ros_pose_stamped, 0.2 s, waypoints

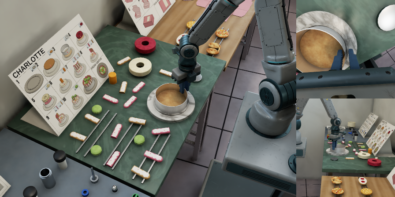R 407 -55 56, 0 0 -100, -56 -83 0, 15. Base. Camera 157 898 1065, 27 -62 -74, -92 -39 -1
pose: {position: {x: 0.4075, y: -0.0547, z: 0.0562}, orientation: {x: -0.956, y: 0.293, z: 0.001, w: 0.002}}
gripper: {position: 0.0146}
base: {forward: 0.0000, left: 0.0000, turn_left: 0.000}

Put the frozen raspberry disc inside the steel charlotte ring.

pose: {position: {x: 0.4245, y: -0.0691, z: 0.0862}, orientation: {x: -0.956, y: 0.293, z: -0.003, w: 0.001}}
base: {forward: 0.0002, left: 0.0000, turn_left: 0.000}
